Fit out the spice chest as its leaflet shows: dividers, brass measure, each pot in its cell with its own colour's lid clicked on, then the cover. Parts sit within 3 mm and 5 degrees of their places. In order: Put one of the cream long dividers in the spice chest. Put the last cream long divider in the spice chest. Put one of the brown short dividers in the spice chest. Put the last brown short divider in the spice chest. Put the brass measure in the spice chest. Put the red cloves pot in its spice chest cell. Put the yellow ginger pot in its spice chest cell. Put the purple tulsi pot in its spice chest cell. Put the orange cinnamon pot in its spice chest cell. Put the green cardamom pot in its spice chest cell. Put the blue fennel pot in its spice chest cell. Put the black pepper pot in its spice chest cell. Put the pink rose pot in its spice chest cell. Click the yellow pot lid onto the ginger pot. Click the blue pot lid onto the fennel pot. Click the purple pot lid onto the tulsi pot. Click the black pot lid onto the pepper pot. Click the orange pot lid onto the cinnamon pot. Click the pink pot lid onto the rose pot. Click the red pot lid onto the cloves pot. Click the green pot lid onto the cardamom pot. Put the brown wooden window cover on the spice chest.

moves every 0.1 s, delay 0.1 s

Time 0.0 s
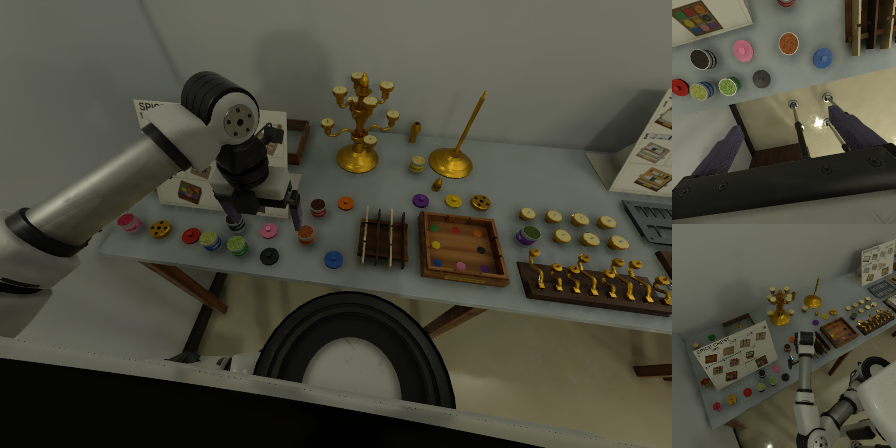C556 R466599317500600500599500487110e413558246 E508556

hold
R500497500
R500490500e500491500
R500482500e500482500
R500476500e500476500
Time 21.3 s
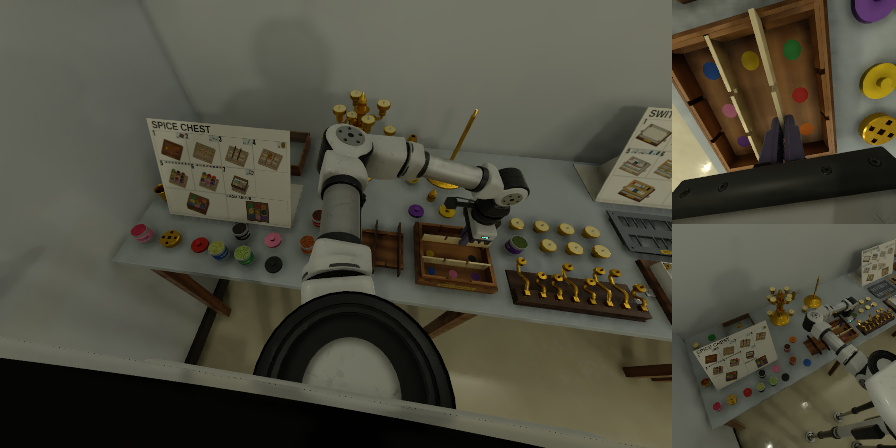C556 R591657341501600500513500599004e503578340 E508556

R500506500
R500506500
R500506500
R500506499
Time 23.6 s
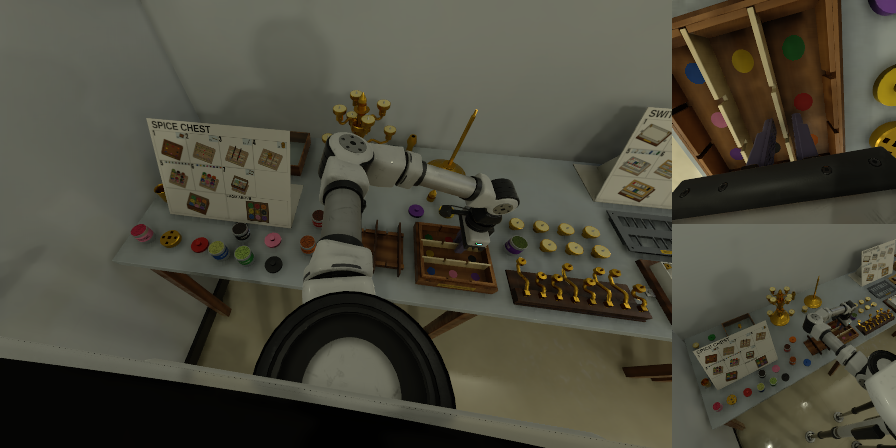C556 R591665341501600500512500599022e504583339 E508556

hold
hold
R500491500
R499480500
R495467501500495500500
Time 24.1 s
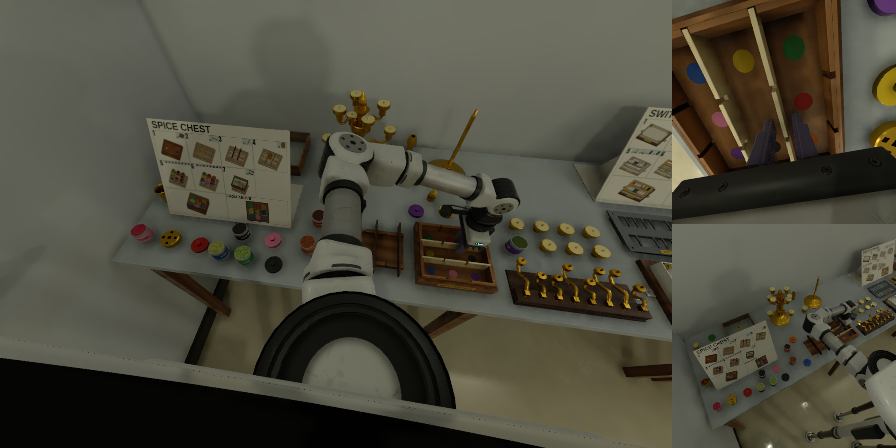C556 R591663341501600500512500599022e504582339 E508556

R490461501500490500500
R483466501500485501500
R478476501500481501500
R475486502500479500500
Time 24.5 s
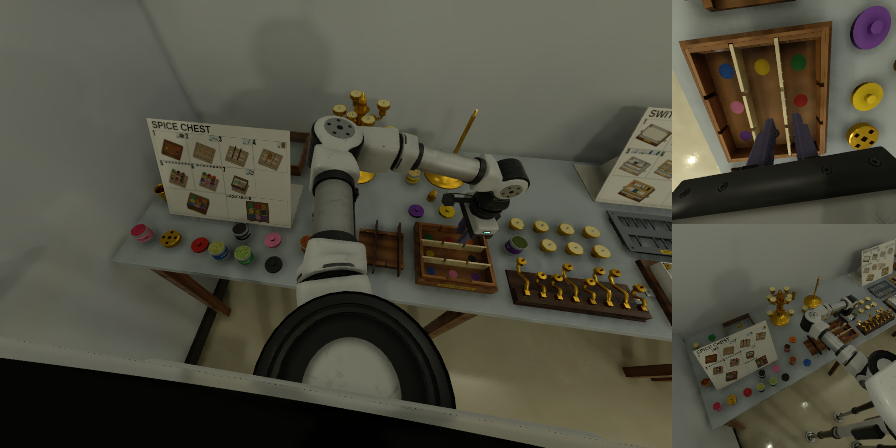C556 R586650341501600501497499600022e499575340 E508556

R473491502500479500500
R471494502499479500500
R470496502499479500500
R470498502500479500500
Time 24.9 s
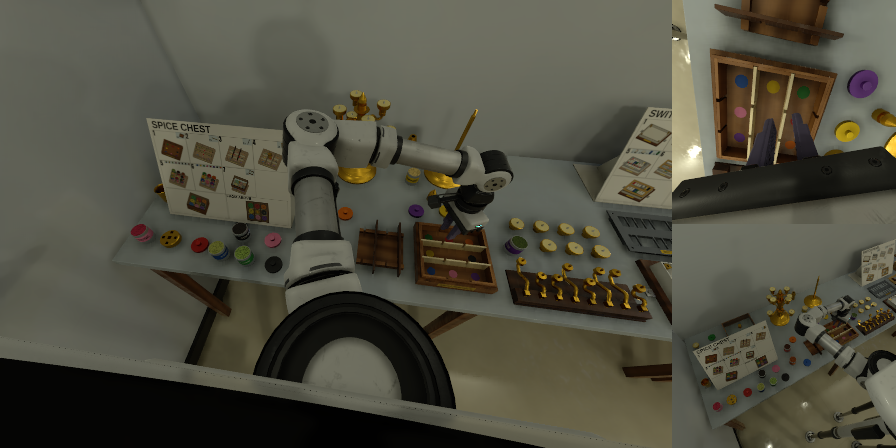C556 R575646342501600500468500595022e488571339 E508556

R470500501500479501500
R470500501500479501500
R470500502499479500500
R470500502500479500500
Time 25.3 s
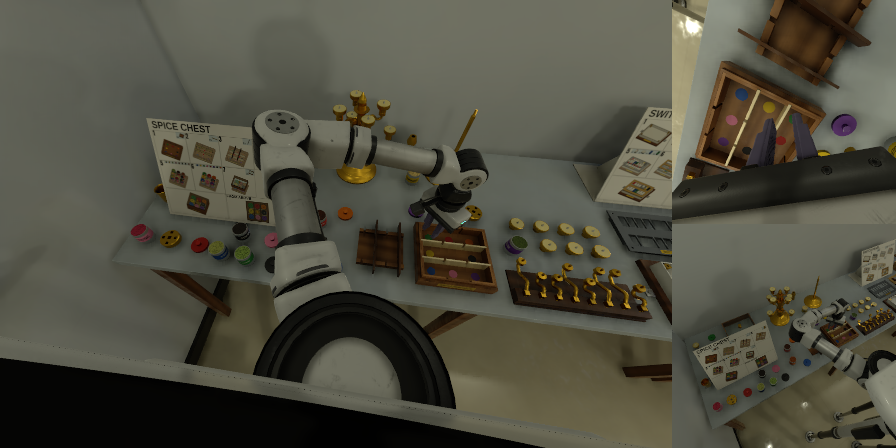C556 R563646343500600501442500581022e476569336 E508556

R470500501500479500500
R471500501500479501500
R471500502499479500500e473501488
R470500502499479500500e473501487
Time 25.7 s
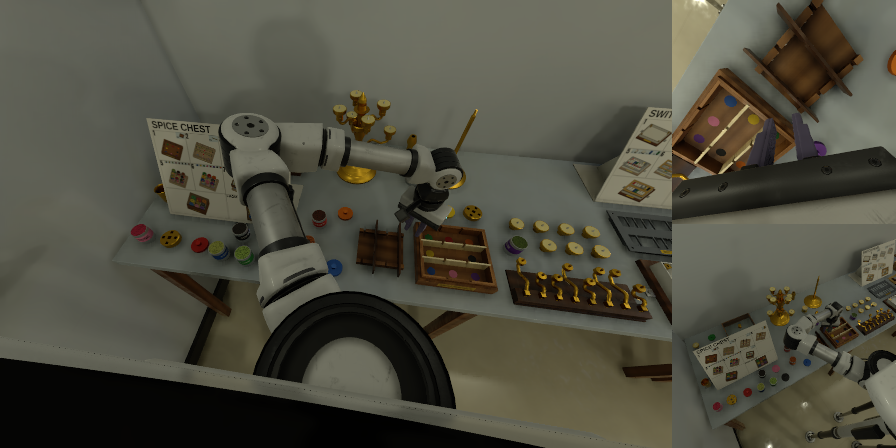C556 R551646343500600501421500561022e465568332 E508556

R470500502500479500500e473500485
R470500502500479501500
R471502502500479501500
R471508502499479500500
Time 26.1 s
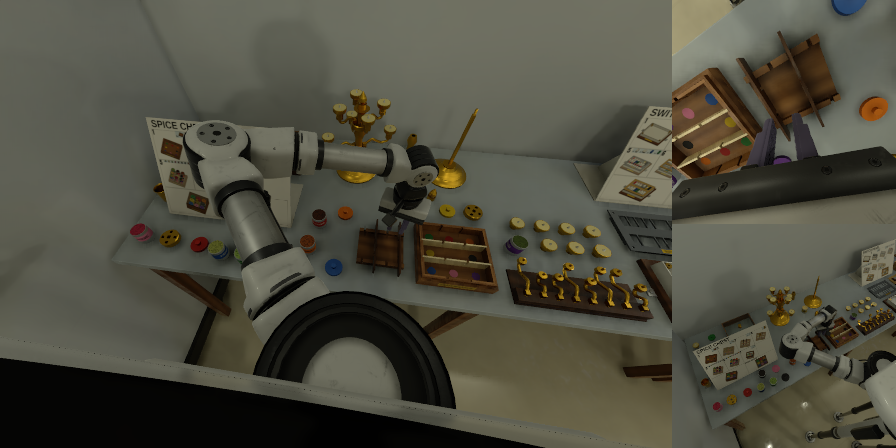C556 R538645344500600500406500535022e454567326 E508556

R472515501500481500500
R480520501500487500500
R490521500500494500500
R498515500500498500500
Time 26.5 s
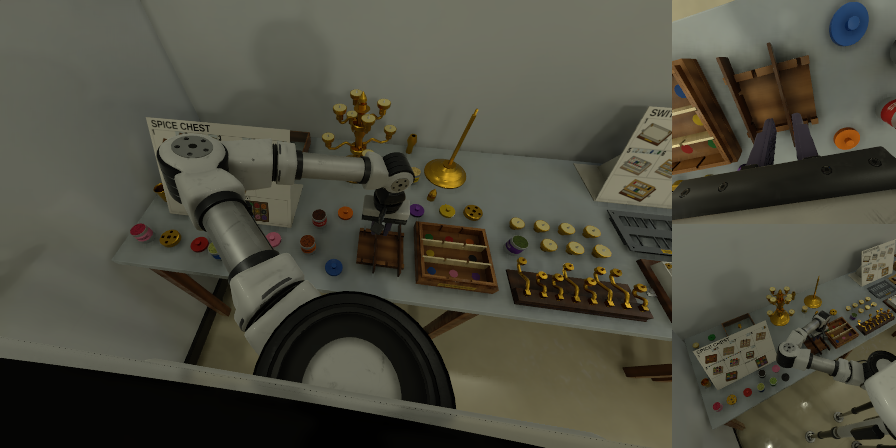C556 R529651344500600500401500513022e446569320 E508556

hold
hold
hold
R500506500
R499512500
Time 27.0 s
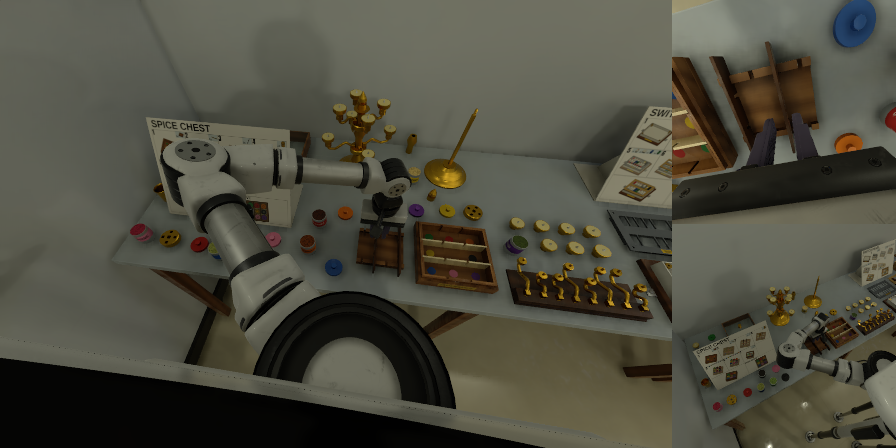C556 R529654344500600500401500512022e446571320 E508556

R499520500
R500524500
R501523500
R501517500
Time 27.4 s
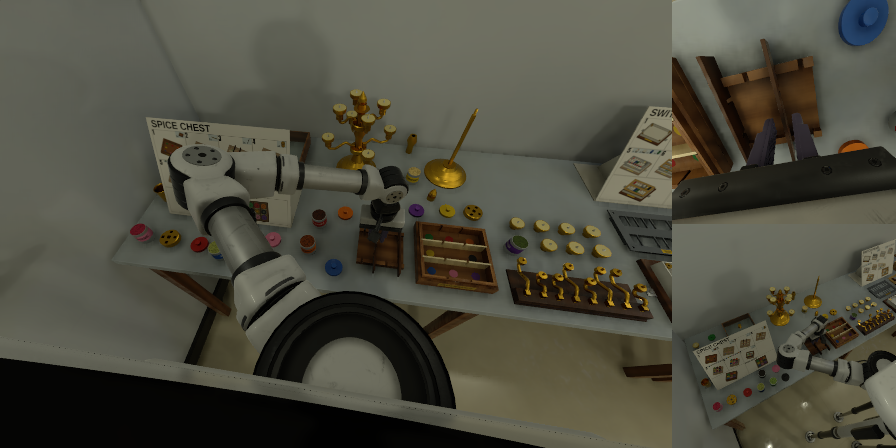C556 R528661344500600500401500512022e446575321 E508556

R500509500
hold
hold
hold
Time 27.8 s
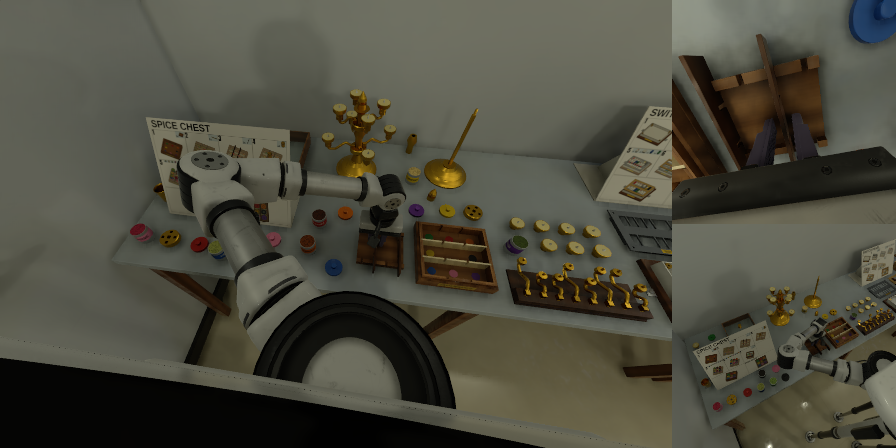C556 R529666344500600500401500512022e447577321 E508556

R500500500500500500478
hold
hold
hold
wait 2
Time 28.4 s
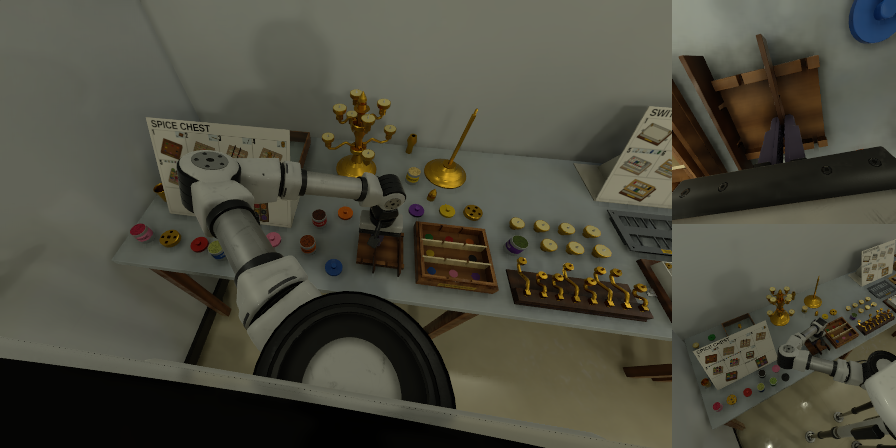C556 R529666344500600500401500512004e447577321 E508556

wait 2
R500491500
R500480500
R502465500
R506455499
R520454498
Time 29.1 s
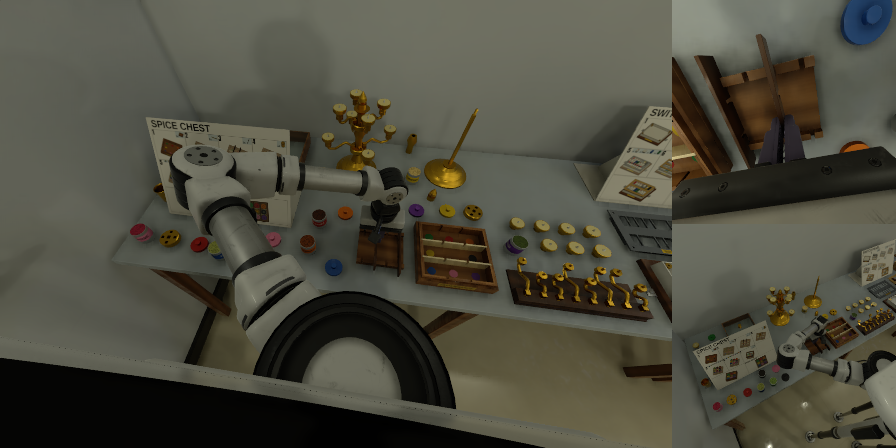C556 R529658344500600500401500512004e446573321 E508556

R535462496
R549476494
R555487493
R557495492
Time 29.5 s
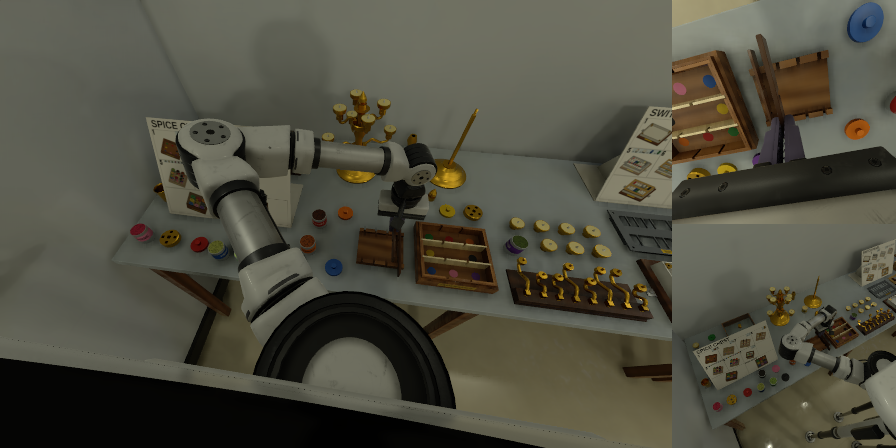C556 R541643343500600500401500513004e455566326 E508556

R558499491
R558501491e554508520
R558501492e555509517
R558502492
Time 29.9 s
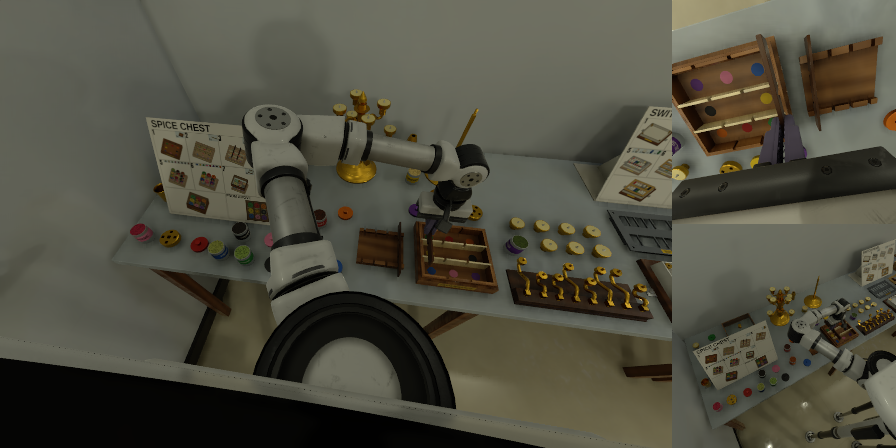C556 R565642340500600500401500513004e476567336 E508556

R557505492501499500500
R550515493
R541525494
R524529496
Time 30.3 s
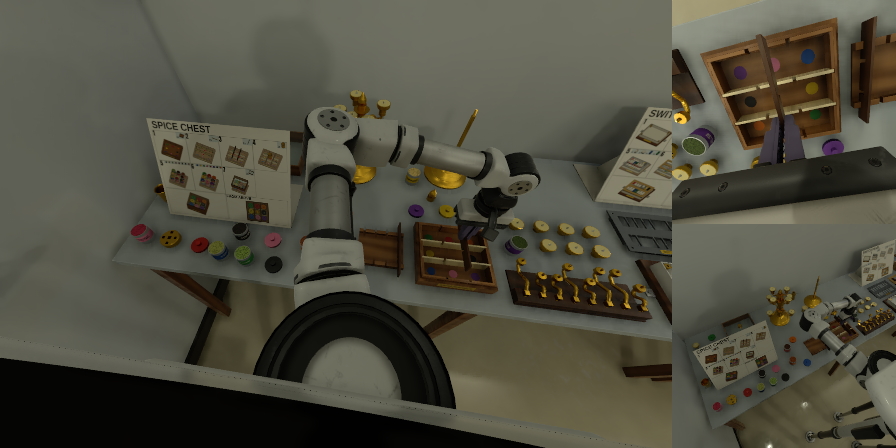C556 R587645337500600500401500512004e499571340 E508556

R511524499
R502514500
R500505500
hold
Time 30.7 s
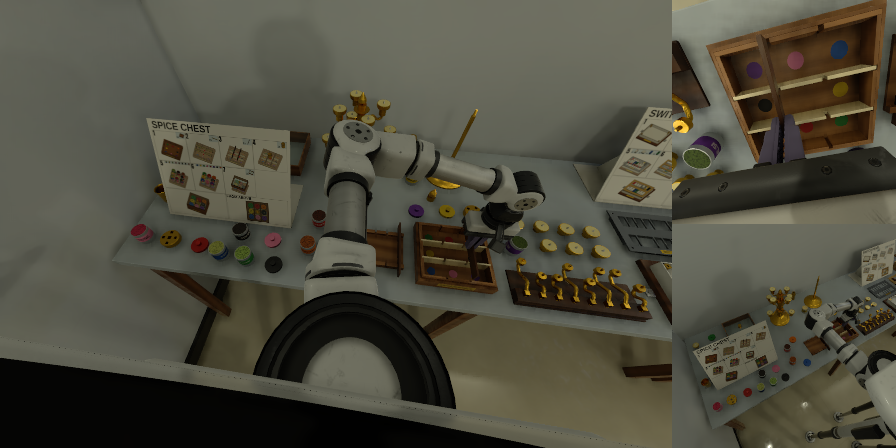C556 R594654336500600501401500512004e506577340 E508556

hold
hold
R499501500
R499503500500501500500
R499506500
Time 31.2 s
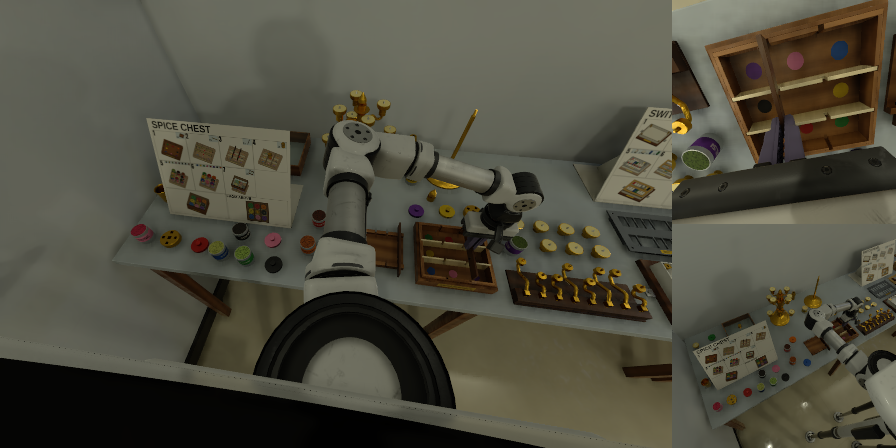C556 R594654336500600501401500512004e506577340 E508556

R500506500
R500506500
R500506500
R500506500
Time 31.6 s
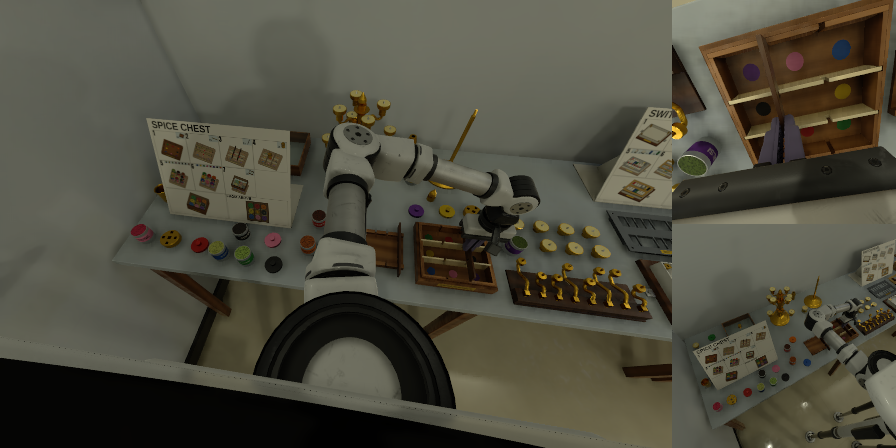C556 R593657336500600501401500512004e506578340 E508556

R500506500
R500506500
R500506500
R500506500
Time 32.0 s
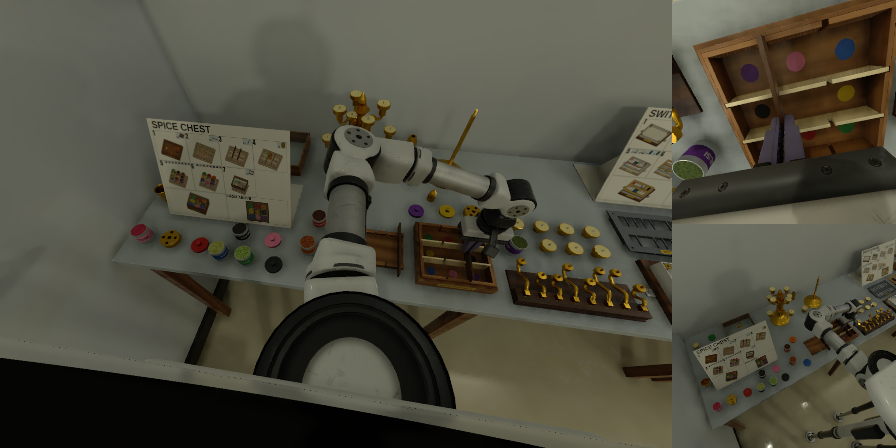C556 R594659336500600501401500512004e506579340 E508556

R500507499
R500507499
R500507500
R500509500
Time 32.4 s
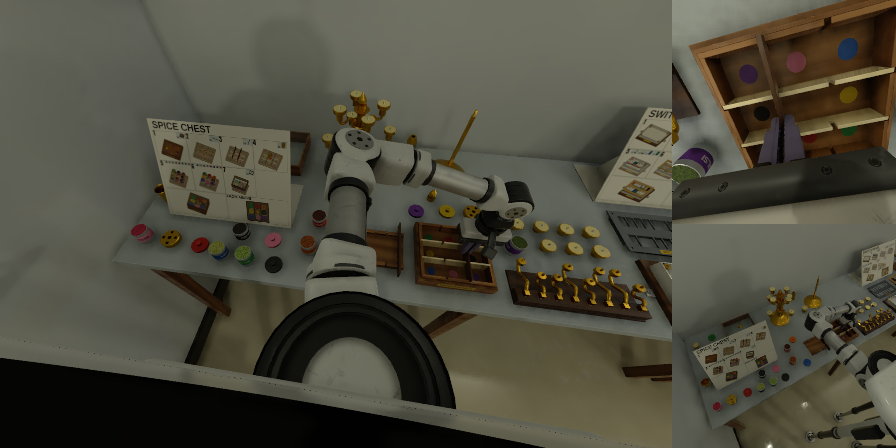C556 R594661336500600500401500512004e507580340 E508556

R500510500
R500500500500500500500
R500499500
hold
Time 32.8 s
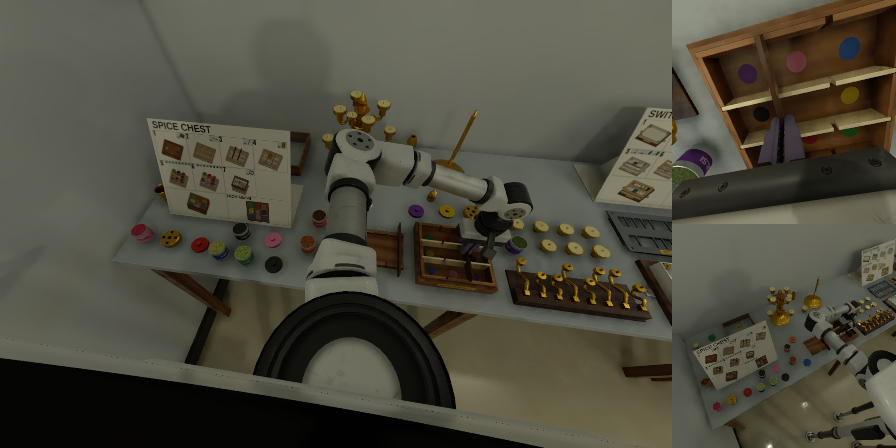C556 R594662336500600500401500512004e507581340 E508556

hold
R500499500
hold
R500498500
R500491500
R500482500
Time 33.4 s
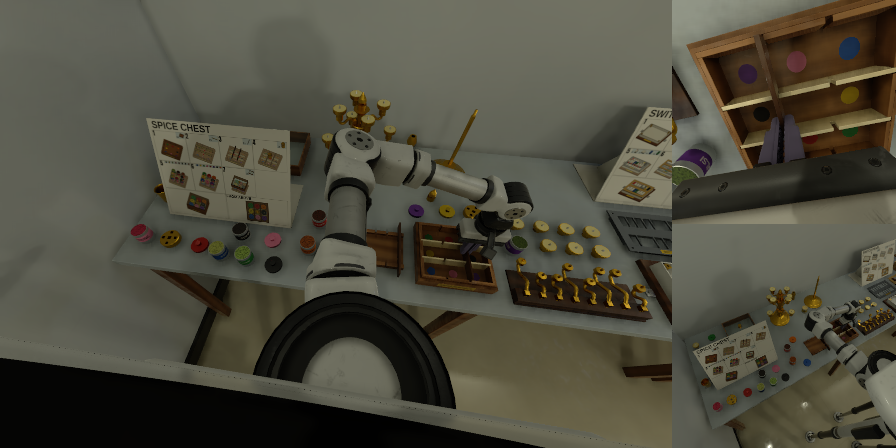C556 R594661336500600500401500512004e507581339 E508556

R500478500
R500480500501500500500
R500487500
R500493500
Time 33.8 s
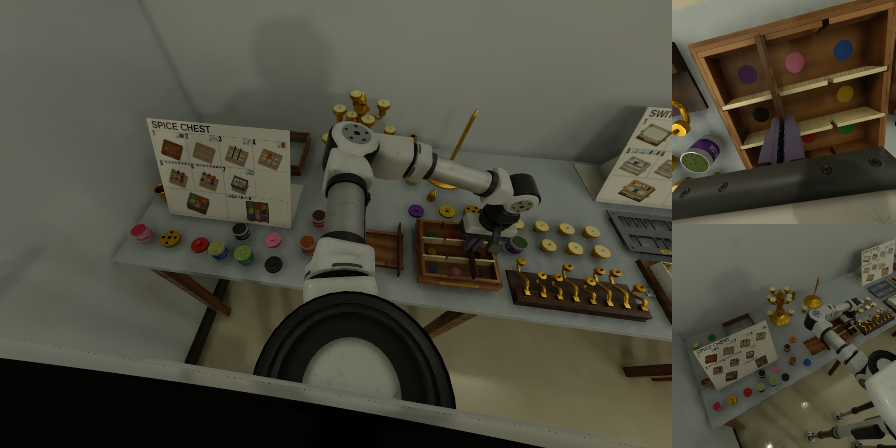C556 R594655336501600501401501512004e505577340 E508556

hold
hold
R500500500500500502500
R500502500499500503500
R500505499499500503500
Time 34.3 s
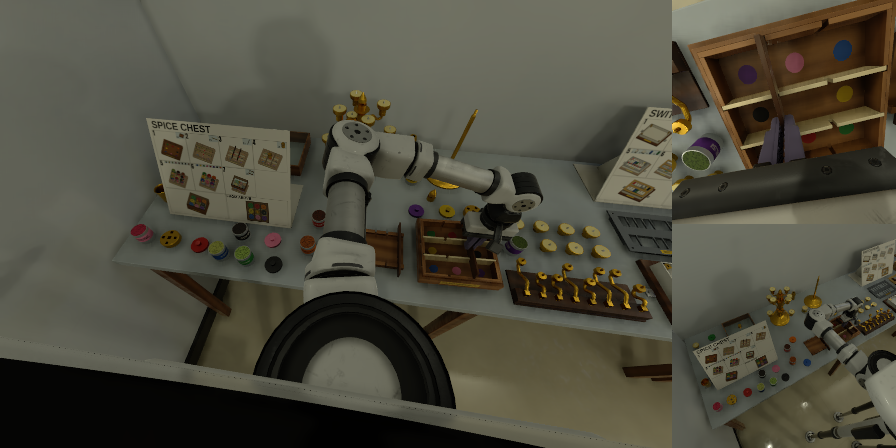C556 R594655336500600501401500512004e506577340 E508556

R499506500499500504500
R499507499499500504500
R499506500499500504500
R500503500499501504500
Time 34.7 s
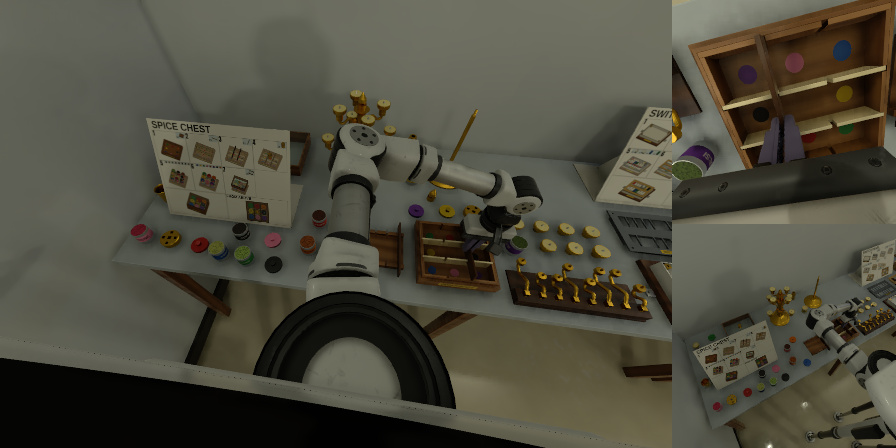C556 R594658336496600499401496512004e509578339 E508556

R500502500499501504500
R500501500
R499501499
R500500500
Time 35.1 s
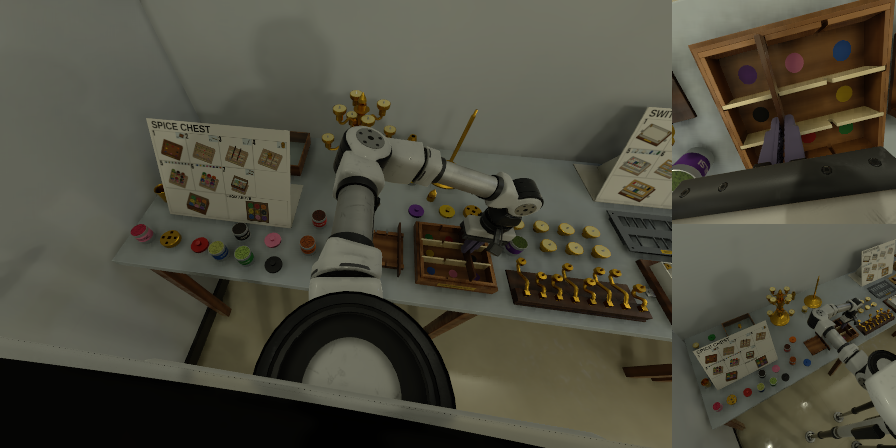C556 R594660336493600498401493513004e511579339 E508556

hold
R500499500500500501500
hold
hold
R500499500501499498500
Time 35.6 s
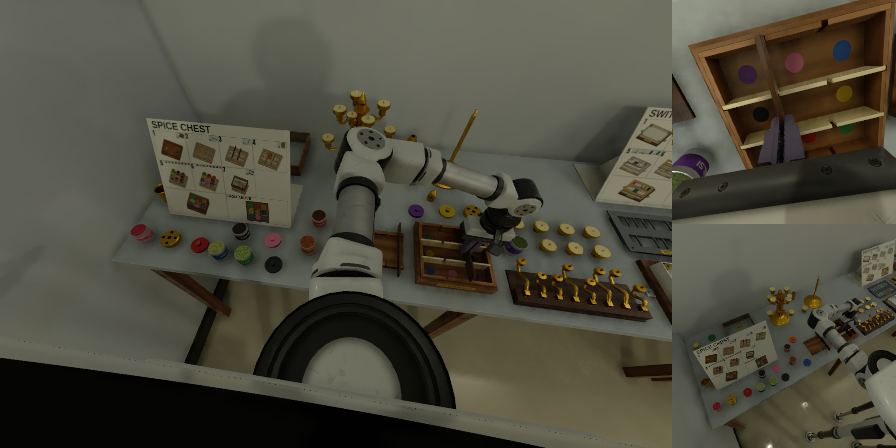C556 R594660336492600497401493513004e512579339 E508556

R501499499501499496500
R501500499502499495500
R501500499502499495500
R500500500503500496500
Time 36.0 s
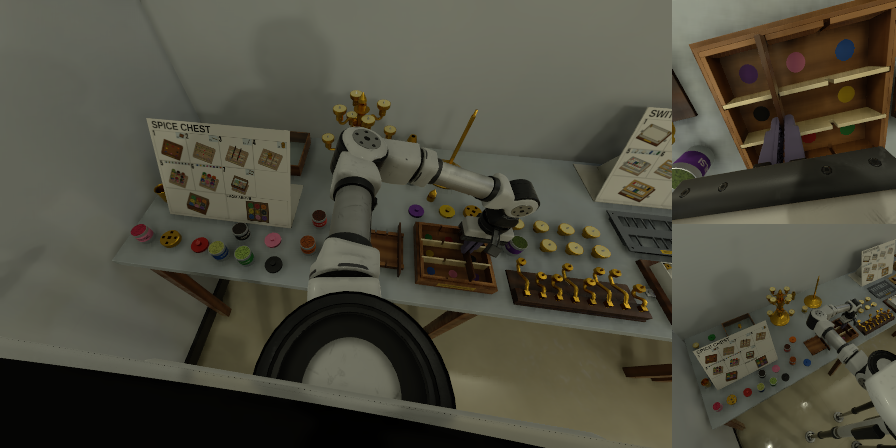C556 R594661336496600499401496512004e509580339 E508556

R500499500504500498500
R499499499505500499500
R500498499504500499500
hold
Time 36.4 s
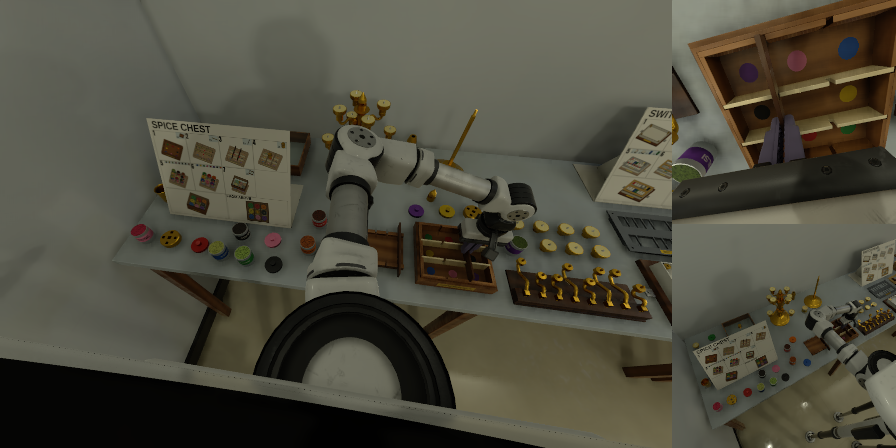C556 R594660336500600504401499512004e507579340 E508556

R500500500501500500500
hold
hold
hold
R500500499501500500500
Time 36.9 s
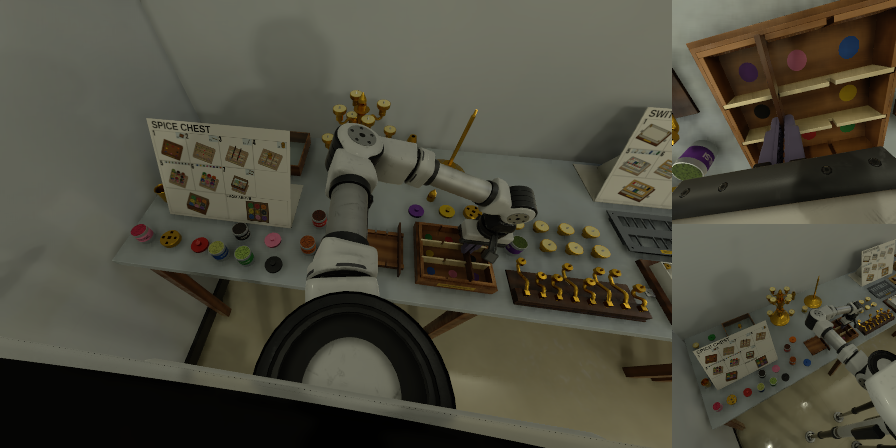C556 R594660336500600507401500512004e507578340 E508556

R500500499502500499500
R500501499502500499500
R500503500
R500504500
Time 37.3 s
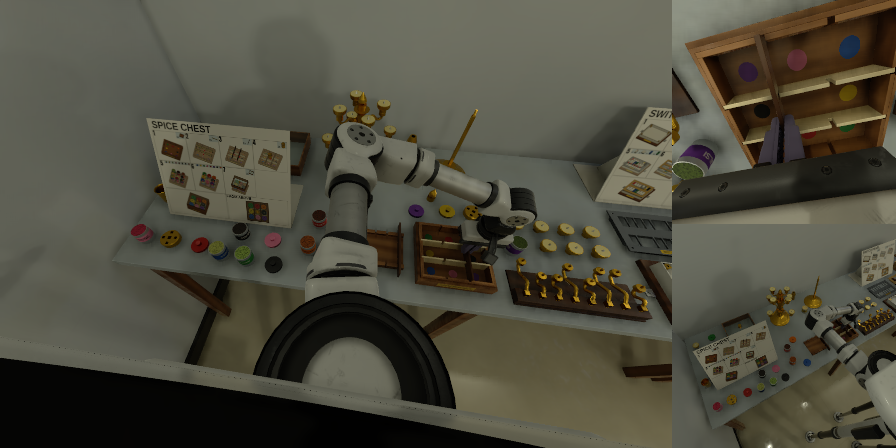C556 R594660336501600509401500512004e507578340 E508556

R500505500
R500505500
R500506500
R500506499
